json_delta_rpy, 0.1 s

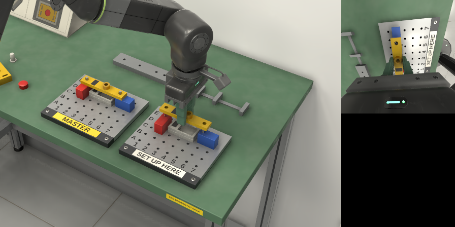R 639 -66 971, 0 1 -100, -90 -44 -1, 23. Base. Camera 96 -817 1836, 41 61 -68, 84 -54 2

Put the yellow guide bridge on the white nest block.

{"arm": {"position": {"x": 0.0, "y": 0.3, "z": -2.5}, "grip": 0.12}}
